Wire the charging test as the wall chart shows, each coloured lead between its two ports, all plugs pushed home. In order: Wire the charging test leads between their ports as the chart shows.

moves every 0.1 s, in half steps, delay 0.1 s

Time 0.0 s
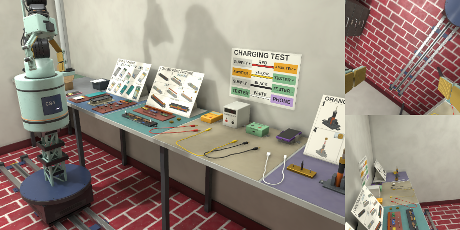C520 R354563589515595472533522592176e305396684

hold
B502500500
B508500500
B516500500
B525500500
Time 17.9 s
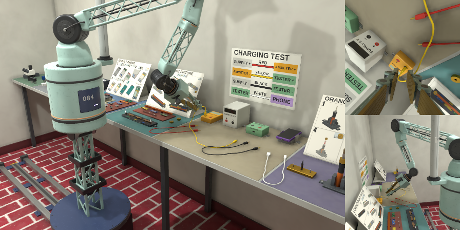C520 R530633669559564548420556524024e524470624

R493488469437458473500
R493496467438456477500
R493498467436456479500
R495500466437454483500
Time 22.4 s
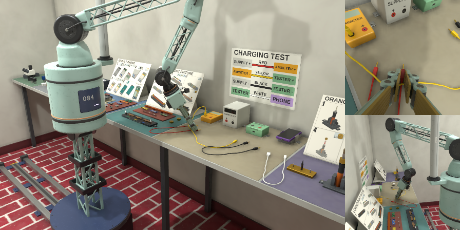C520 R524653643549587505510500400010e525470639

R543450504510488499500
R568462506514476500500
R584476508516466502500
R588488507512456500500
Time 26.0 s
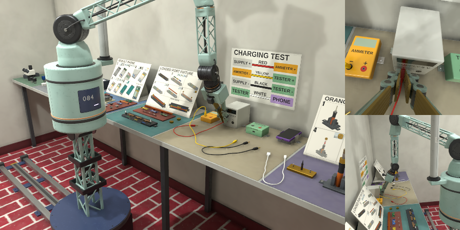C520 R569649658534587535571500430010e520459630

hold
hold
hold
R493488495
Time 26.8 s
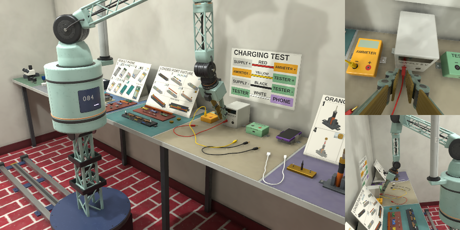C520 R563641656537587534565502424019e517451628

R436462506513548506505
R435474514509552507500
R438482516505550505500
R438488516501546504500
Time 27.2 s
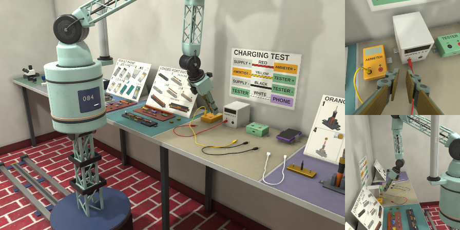C520 R550634657545586526534510407024e514444636

R440492515498542502500
R438494516494540501500
R436496516490536501500
R440500515486530502500
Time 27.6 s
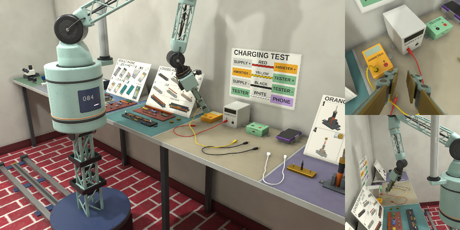C520 R537633660549586511507509401024e513443653

R446502514486522500500
R455504513488514502500
R467504509490508501500
R483504505
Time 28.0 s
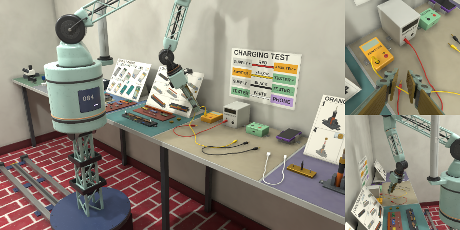C520 R527633662550587499495502400024e511444668

R494504503496502501500
hold
hold
hold
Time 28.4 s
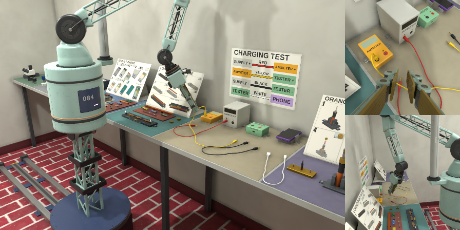C520 R526633663549587497495500400024e511445671

hold
R488508502
R476518502500502500500
R464528503
R456534505500504500500
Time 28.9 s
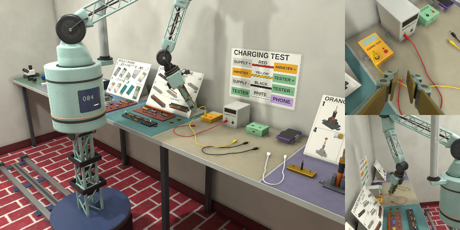C520 R523636663549587497494500400024e513450673

R452538503
R456542505
R468548503
R486554502
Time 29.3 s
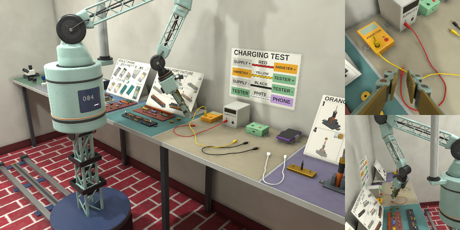C520 R514644664549587496492500400024e517464679

R510552499
R528544496
R536528497
R534516497
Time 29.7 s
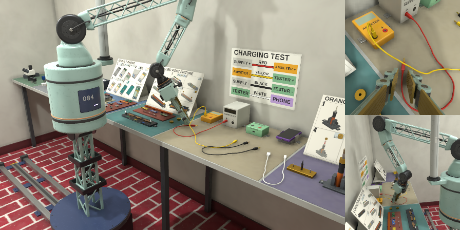C520 R517654663549587496492500400024e521473678

R524508498
R514506498
R506504499
hold
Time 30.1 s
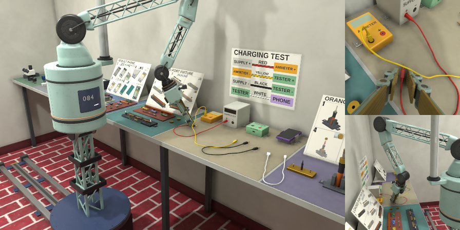C520 R521656663549587496492500400024e521472676

R500502500500500500476
hold
hold
hold
hold
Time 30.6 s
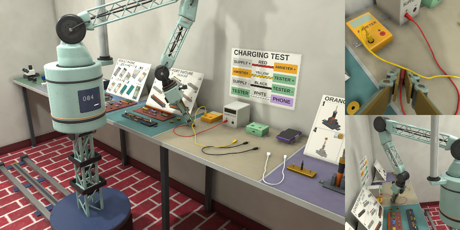C520 R521656663549587496492500400010e521472676

hold
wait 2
R490498501
R476492502
R460484504
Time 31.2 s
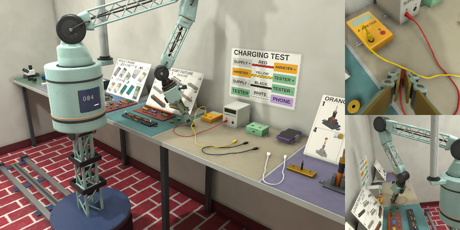C520 R519656663549587496492500400010e521472677

R452474505
R462450504
R484426500502504500500
R514424500522524497500
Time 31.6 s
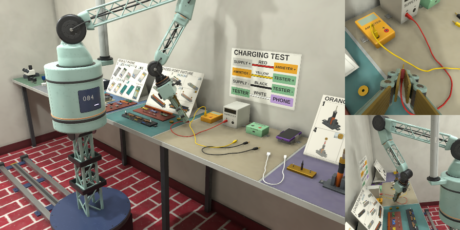C520 R512645664550587496491501400010e518465680

R537436503544544493500
R547458505558552493500
R544474508562554495500
R542486508564554496500
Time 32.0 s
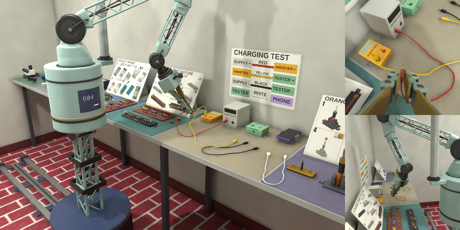C520 R520636665553584507457534416010e516454667

R540492508564552498500
R539494506567550502500
R539496504567550504500
R537498505568548506500
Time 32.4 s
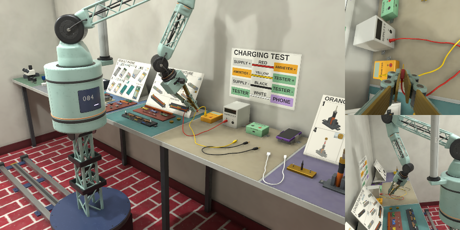C520 R527634667557580520433559455010e519456655

R535500507570546510500
R535502507571544512500
R535502507571542516500
R537504506571540518500
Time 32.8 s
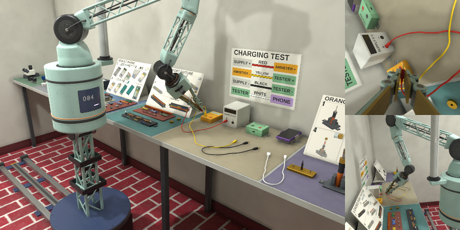C520 R535634668561570537421559518010e523464636

R537508506572538519500
R538514510572534521500
R537518515570530524500
R535524517564524523500
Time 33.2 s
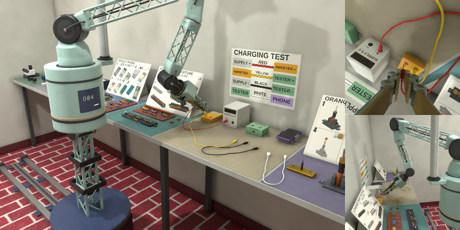C520 R543637671562559552425525561010e525475623

R531526520556518520500
R525524518536510513500
R519520515
R512512510
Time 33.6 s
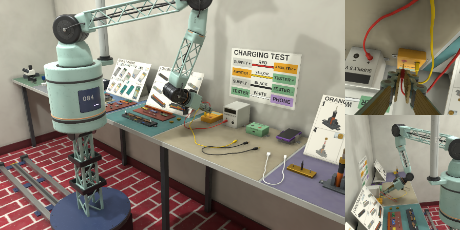C520 R548642675561549562429500570010e528486618

hold
hold
hold
hold
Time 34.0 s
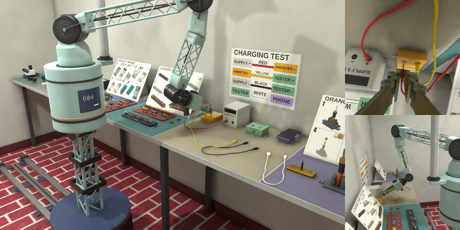C520 R549642675561549561429500571010e528487619

R500504500
R500508500
R500510500
R498510500
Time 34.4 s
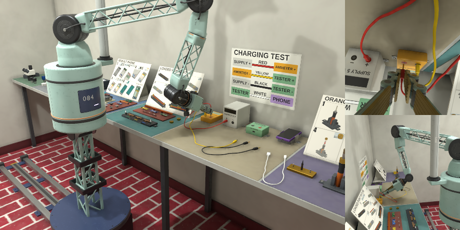C520 R549644675561549562429500571010e528488619

R498510500
R500510500
R502510500
R502510500
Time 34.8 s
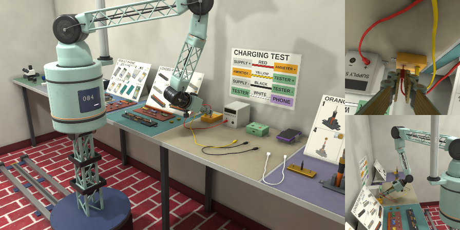C520 R548646675561549562429500571010e529490619

R502512500
R502514500
R500512500
R500514500
